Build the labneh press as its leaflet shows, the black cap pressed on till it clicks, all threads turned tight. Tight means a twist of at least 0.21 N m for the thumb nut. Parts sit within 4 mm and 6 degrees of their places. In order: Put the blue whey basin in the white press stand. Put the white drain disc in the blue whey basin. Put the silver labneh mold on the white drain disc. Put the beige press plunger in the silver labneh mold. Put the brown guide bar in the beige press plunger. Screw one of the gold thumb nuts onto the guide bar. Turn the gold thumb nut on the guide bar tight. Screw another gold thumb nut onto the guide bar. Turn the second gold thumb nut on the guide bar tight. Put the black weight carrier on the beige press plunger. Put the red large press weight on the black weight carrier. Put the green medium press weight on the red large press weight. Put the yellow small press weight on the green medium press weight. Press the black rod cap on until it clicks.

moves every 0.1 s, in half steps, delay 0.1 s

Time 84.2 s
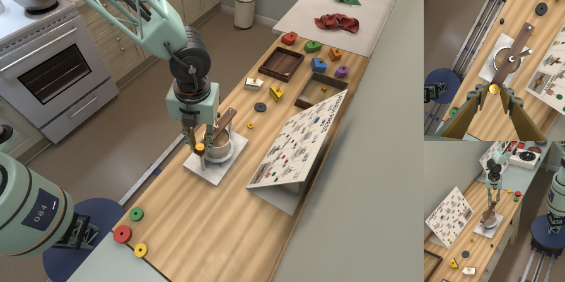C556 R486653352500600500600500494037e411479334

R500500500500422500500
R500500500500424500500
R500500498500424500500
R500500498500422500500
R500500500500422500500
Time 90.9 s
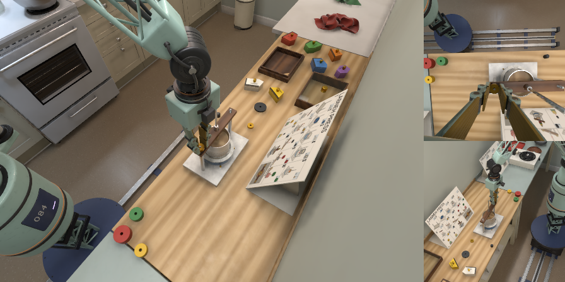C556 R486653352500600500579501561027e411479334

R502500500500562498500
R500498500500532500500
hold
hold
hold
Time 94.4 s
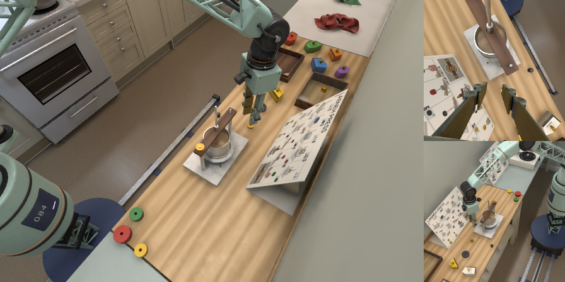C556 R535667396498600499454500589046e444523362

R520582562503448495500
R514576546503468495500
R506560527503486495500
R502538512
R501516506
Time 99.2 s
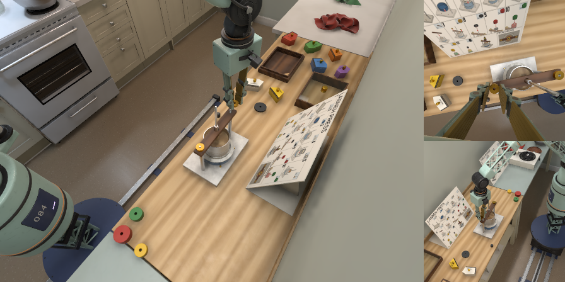C556 R515646394502600501420502440028e423495356

hold
R500502500
hold
hold
R500508498
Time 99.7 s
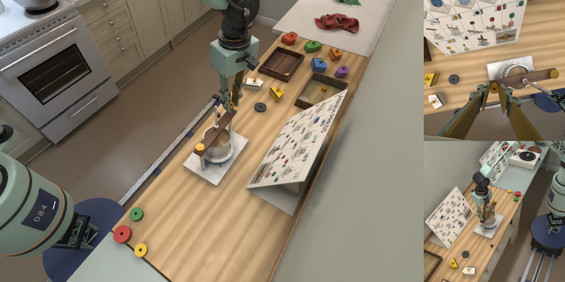C556 R514647393500600500420500440028e423495356

R500518498
R500522500
R500518502
R500514500
R500514500
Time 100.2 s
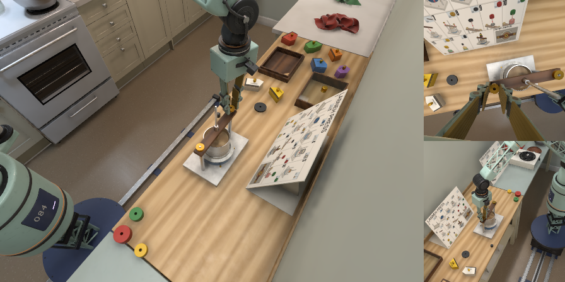C556 R514652393500600500420500440028e425497357

hold
hold
R500504500500534500500
R500504500500568500500
R500504500500580500500
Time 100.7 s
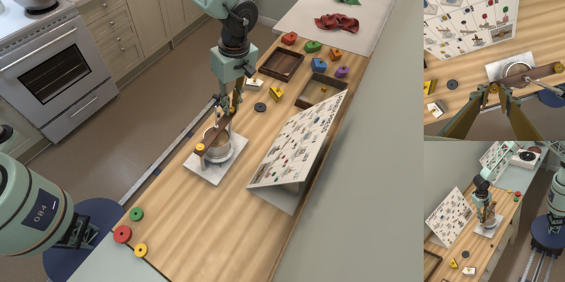C556 R514652393500600500407500462028e426498357

R500504500500580500500
R500504500500580500500
R500504500500580500500
R498502498500580500500
R498502498500580500500
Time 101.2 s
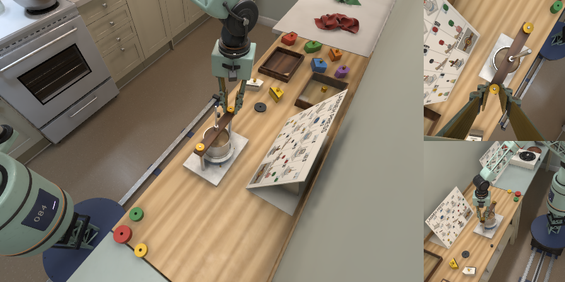C556 R514652393500600500407500537028e426498357

R498502500500580500500
R498502500500580500500
R498502500500580500500
R498502498500582502500
R498502500500582502500
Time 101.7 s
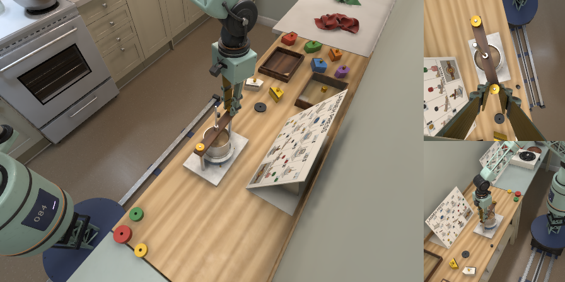C556 R514652393500600500459500591028e426498357

R498502500500580500500
R498502500502580500500
R498502500502580500500
R498502500500580502500
R498502500500580502500
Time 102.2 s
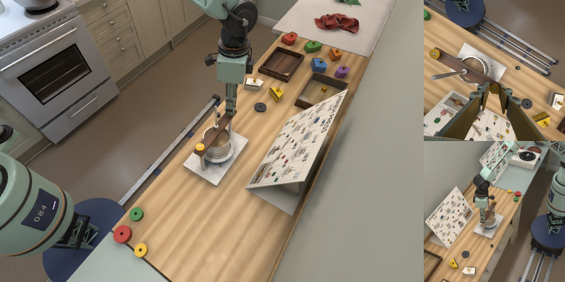C556 R514653393500600500535500594028e426498357

R500502500500580500500
R500502500500580500500
R500502500500580500500
R500502498500578500500
R500502498500578500500
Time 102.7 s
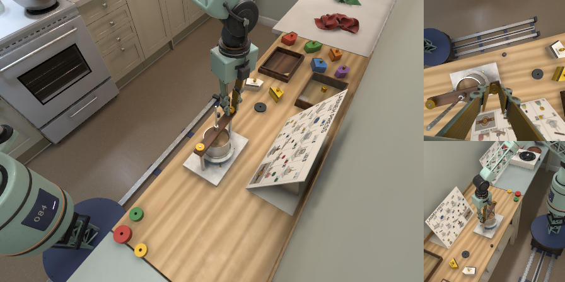C556 R514653393500600500590500543027e426498357

R500502498500580500500
R500502498500580500500
R500502498500578500500
R498502498500578500500
R498502498500580500500
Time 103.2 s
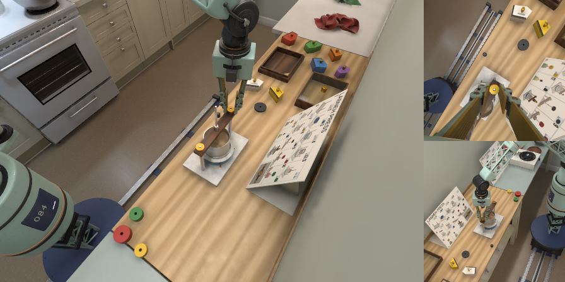C556 R514653393500600500595500468027e426498357

R498502498500580500500
R498502498500566500510
R498502498500534500500
hold
hold
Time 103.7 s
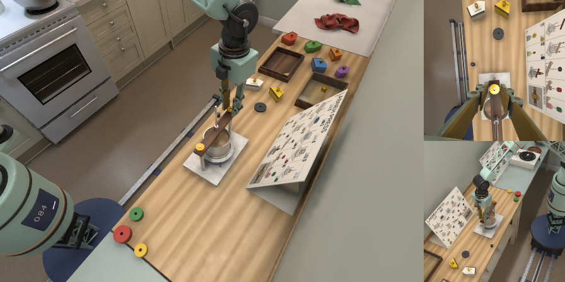C556 R514653393500600500570500429037e426498357

R500498500500486500500
R500498500500456500500
R500500500500432500500
R500500500500422500500
R500500500500422500500
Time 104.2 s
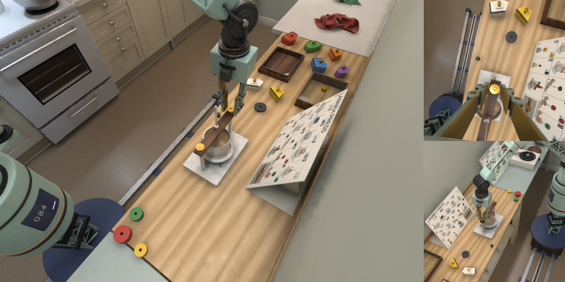C556 R513653393500600500594500467037e426498357

R500500500500422500500
R500500500500422500500
R500500500500424500500
R500500500500424500500
R500500500500422500500
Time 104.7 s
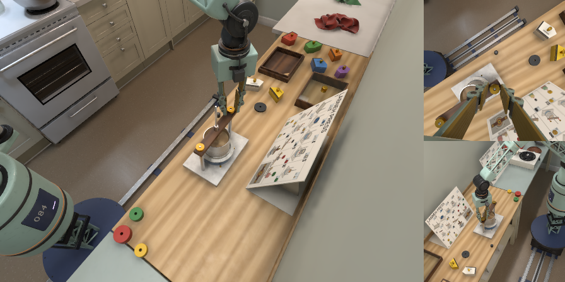C556 R513653393500600500591500541037e426498357

R500500500500422500500
R500500500500422500500
R500500500500424500500
R500500500500424500500
R500500500500422500500
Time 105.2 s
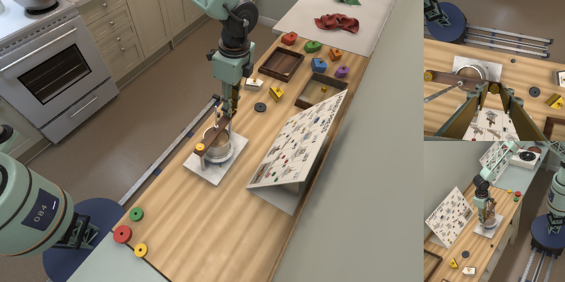C556 R513653393500600500539500592037e426498357

R500500500500422500500
R500500500500424500500
R500500500500424500500
R500500500500422500500
R500500500500422500500
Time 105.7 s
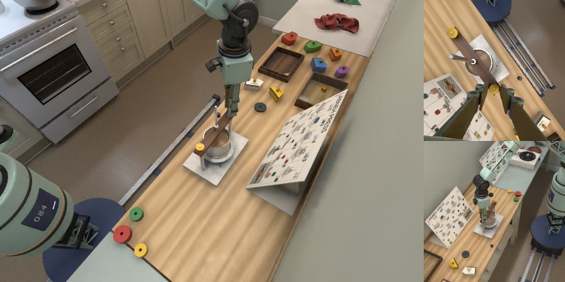C556 R514653393500600500465500594037e426498357

R500500500500422500500
R500500500500424500500
R500500500500424500500
R500500500500422500500
R500500500500422500500
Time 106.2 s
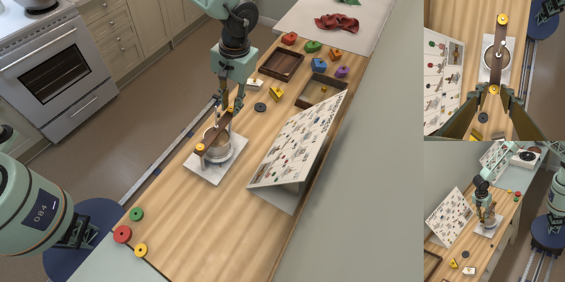C556 R514653393500600500410500544037e426498357

R500500500500424500500
R500500500500424500500
R500500500500422500500
R500500500500422500500
R500500500500422500500
